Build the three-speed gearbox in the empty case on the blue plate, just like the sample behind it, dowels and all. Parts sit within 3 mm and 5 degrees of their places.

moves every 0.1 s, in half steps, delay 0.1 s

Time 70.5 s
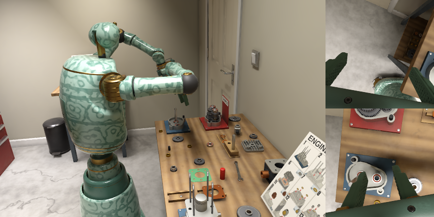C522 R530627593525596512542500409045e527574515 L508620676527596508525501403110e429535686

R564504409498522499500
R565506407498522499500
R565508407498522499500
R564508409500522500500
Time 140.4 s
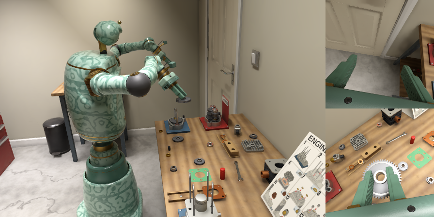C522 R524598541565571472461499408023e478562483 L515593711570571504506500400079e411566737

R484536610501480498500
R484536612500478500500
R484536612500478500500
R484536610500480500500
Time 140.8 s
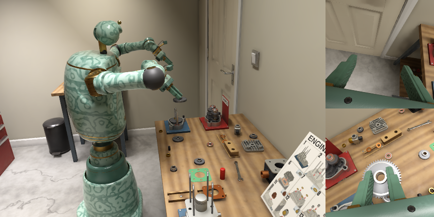C522 R520607565568571482475500403023e492561501 L515593711570571504506500400079e411566737

R482538610500480500500e540528599
R484540612502480501500
R484542610502480501500
R484542606501480498500
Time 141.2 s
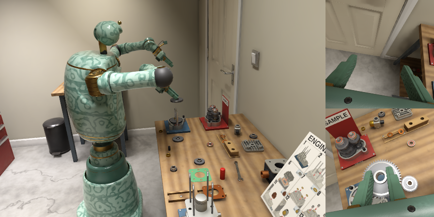C522 R517615588570571492489500401023e500566522 L516593711570571504506500400079e411566737

R483548602501480498500e508560582
R486554592500482500500
R492556560500486500500
R495552528500490500500
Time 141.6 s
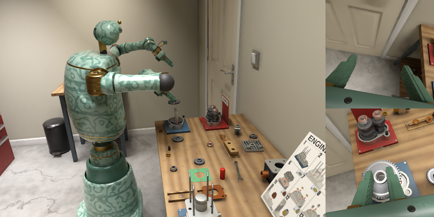C522 R514626609571571501502499400023e502577540 L515593711570571504506500400079e411566737

R498530508
R500510500
hold
hold
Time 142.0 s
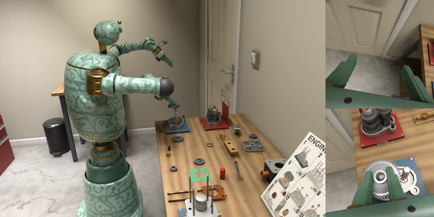C522 R514632611571571504506499400023e502584543 L515593711570571504506500400079e411566737

hold
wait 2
R501498498
hold
hold
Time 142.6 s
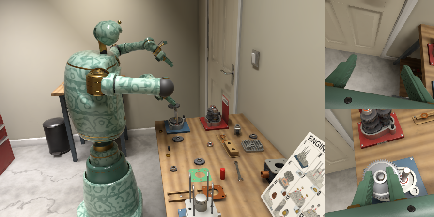C522 R514632611570571503506499400023e502584542 L515593711570571504506500400079e411566737

hold
R506502502501500498500
R513508504
R510510503503500499500
R502510501
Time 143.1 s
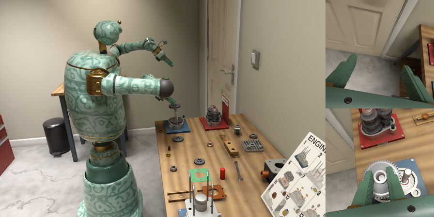C522 R515633611571570504506499400023e501585542 L515593711570571504506500400079e411566737

R498510499
R500510500
R499510502
R497510501
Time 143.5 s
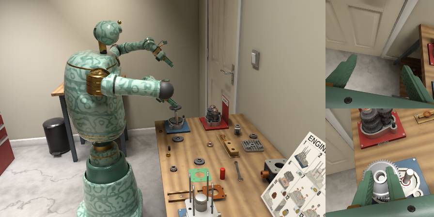C522 R516636611571570504506500400023e501587542 L515593711570571504506500400079e411566737

R498504499
hold
hold
R498522499
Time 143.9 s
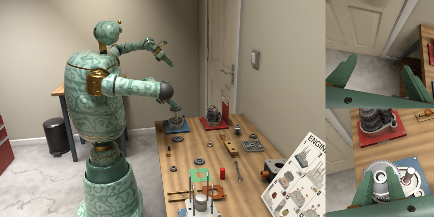C522 R516637611571570504506501400023e501588542 L515593711570571504506500400079e411566737

R499546497
R499554497
R499550497
R498538499
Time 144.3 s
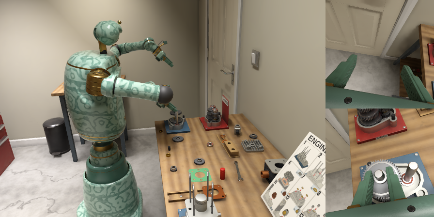C522 R516645611571570504506500400023e500593542 L516593711570571504506500400079e411566737

R498526499
R500510500
R498504499
hold
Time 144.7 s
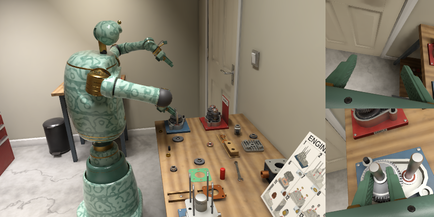C522 R516651611571570504506501400023e499597542 L515593711570571504506500400079e411566737

hold
R498504499499500502510
R498504499499500502508
hold
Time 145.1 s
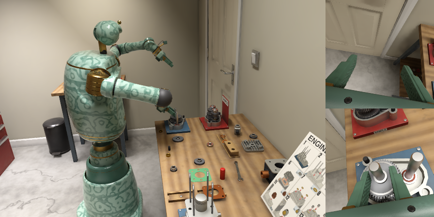C522 R516651611571570504506500400032e499597542 L515593711570571504506500400079e411566737

R499502497
R499486497
R499460497
R500432500500500500522
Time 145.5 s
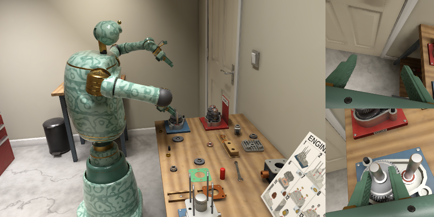C522 R516649611571570504506500400031e499596542 L515593711570571504506500400079e411566737

R500416500500498500500
R497418495501496503500
R497434484500492506500e507464471
R495460461498488508500e501482442
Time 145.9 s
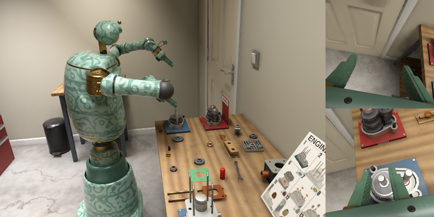C522 R516633610570571506508501400031e501587540 L515593711570571504506500400079e411566737

R490488432498482512500
R486510410497476516500
R484526398497472518500
R484536397495472517500
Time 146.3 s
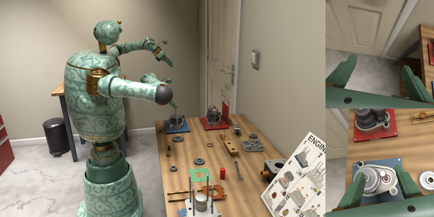C522 R513631595561578515523501403053e499586521 L515593711570571504506500400079e411566737

R482538396493472517500
R482540396493472517500
R483540394493472517500
R483542394491472516500
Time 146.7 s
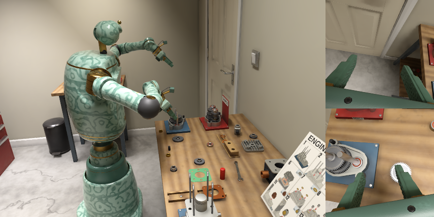C522 R510640573547585523543501410053e485589492 L515593711570571504506500400079e411566737

R482542396489472515500
R483542394489472515500
R481542393489472515500
R481544393489470513500
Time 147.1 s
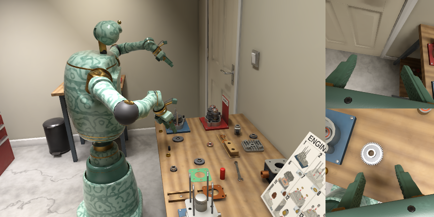C522 R506648551532591525560501420053e465586473 L515593711570571504506500400079e411566737

R482542396488470513500
R486538405488474511500
R488530423489480509500
R491520447492486506500
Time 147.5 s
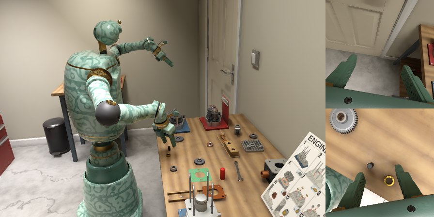C522 R503657530520595523574501433053e450582465 L515593711570571504506500400079e411566737

R495508477
hold
hold
R500500500
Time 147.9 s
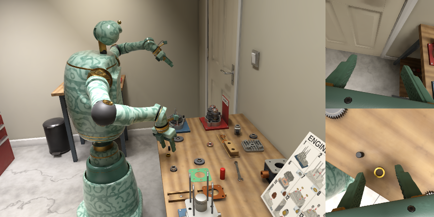C522 R502659526517596522577500436053e447581464 L515593711570571504506500400079e411566737

R499512502500500500484
R498532506
R498542506
R499538504
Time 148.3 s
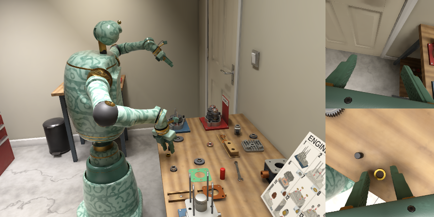C522 R502663526517596521577501436037e448582464 L515593711570571504506500400079e411566737

R499524502
R498510499
R498502499498500499500
hold
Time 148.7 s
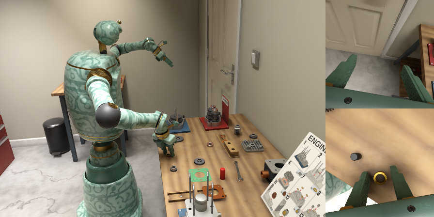C522 R502668526517596521577500436037e450584465 L515593711570571504506500400079e411566737

R500498500500500500463
hold
hold
hold
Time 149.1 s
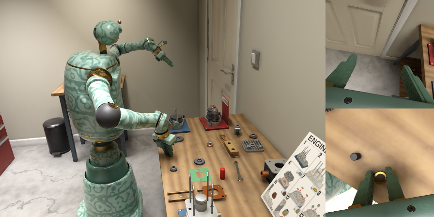C522 R502667526517596521577500436021e450584465 L515593711570571504506500400079e411566737

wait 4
R497500501
hold
hold
hold
R500474500
R499446502500498500500
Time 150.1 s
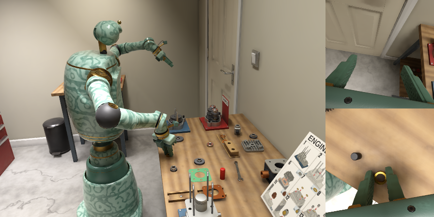C522 R502667527517596521577500436021e450584465 L515593711570571504506500400079e411566737

R502430515
R504430535500496500500
R511436560500494500500
R515446580500492500500e567500527
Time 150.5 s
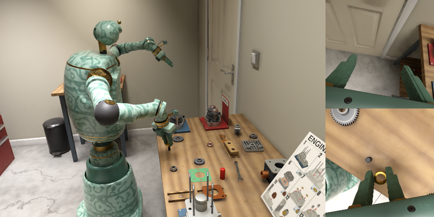C522 R503653531517596521578500438021e449581465 L515593711570571504506500400079e411566737

R516454595500492500500e586500539
R517458600500492500500
R516462602500492500500
R516464602500492500500
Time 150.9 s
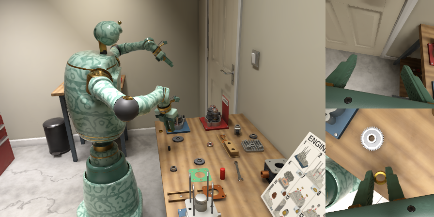C522 R506643551516596522582500443021e466581472 L515593711570571504506500400079e411566737

R516468602502492501500
R516468602503492499500
R517468600501492498500
R516470602501492498500
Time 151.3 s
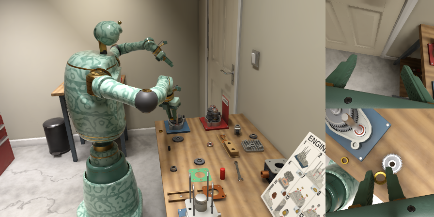C522 R510637573514596523585500448021e484580488 L515593711570571504506500400079e411566737

R516472603502492501500
R516474602502492501500
R518478602501492498500
R517482600501492498500
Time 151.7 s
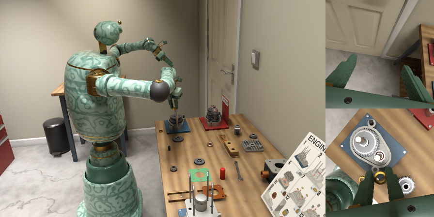C522 R513631595512596524588500453021e496577508 L515593711570571504506500400079e411566737

R514492590503492499500
R511506573502494501500
R508524542502496501500
R505536518501496498500
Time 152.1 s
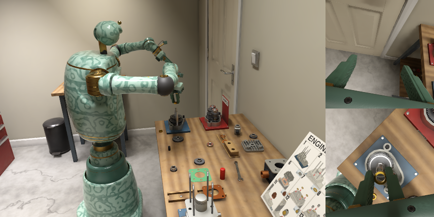C522 R516631613511596524590500457021e501577526 L515593711570571504506500400079e411566737

R501526503501498498500
hold
hold
R500500500
hold
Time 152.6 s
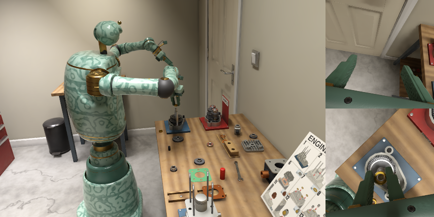C522 R516635614511596525591500458021e502580529 L515593711570571504506500400079e411566737

R499502497
R495506494
R492510493
R495512494
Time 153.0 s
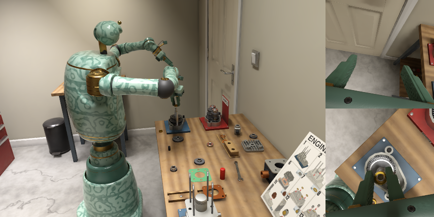C522 R516636613511596525591500458021e502581528 L515593711570571504506500400079e411566737

R499512497
R500512500
R498512499
R498512499
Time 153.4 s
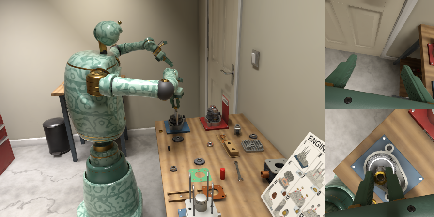C522 R516639613511596525591500458021e501583528 L515593711570571504506500400079e411566737

R500512500
hold
hold
hold
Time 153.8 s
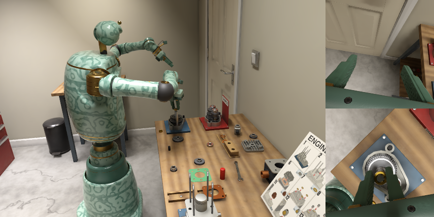C522 R516641613511596525591500458021e501584528 L515593711570571504506500400079e411566737

R498524499
R497548501
R497548501
R497534501
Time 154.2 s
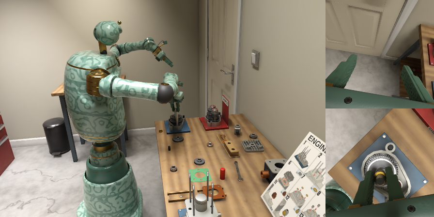C522 R516646613511596524591500458021e501588528 L515593711570571504506500400079e411566737

R496516499
hold
hold
R498506499499500502510
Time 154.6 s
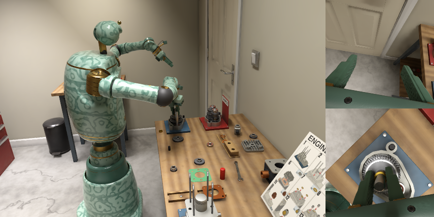C522 R515650613512596525591500458021e500590528 L515593711570571504506500400079e411566737

R498504499499500502509
hold
hold
hold
hold
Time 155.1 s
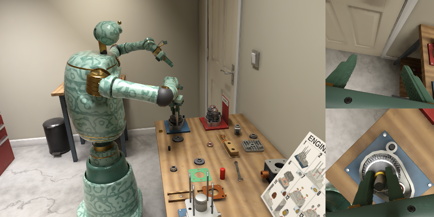C522 R515650613511596525591500458021e500590528 L515593711570571504506500400079e411566737

hold
hold
R498494499
R500472500
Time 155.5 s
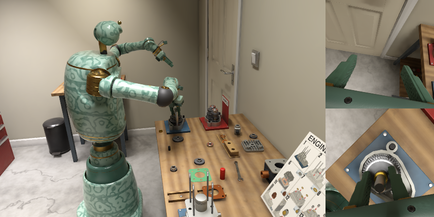C522 R515651613511596525591500458030e500591528 L515593711570571504506500400079e411566737

R500444500500500500511e506456500
R500424500
R499416497
R497432484500502500500
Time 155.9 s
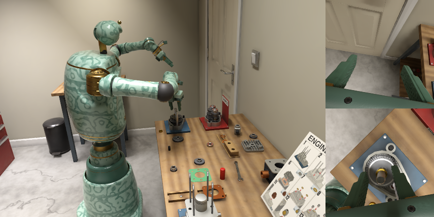C522 R515641613511596525591500458041e501583528 L515593711570571504506500400079e411566737

R495450469
R491480443500504500500
R486502416
R483522400499504502500
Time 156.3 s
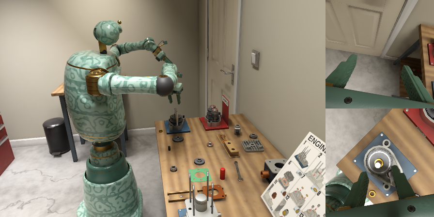C522 R514630606512596525590500457041e500576521 L515593711570571504506500400079e411566737

R482532396497506501500
R482536396497506501500
R484538398500504500500
R482540398500504500500
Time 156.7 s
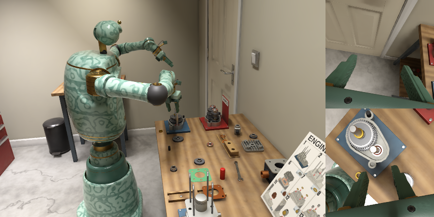C522 R511636585512596524588500453041e493580501 L515593711570571504506500400079e411566737

R482542396498506499500
R482540398497506501500
R482540398499506502500
R484542398
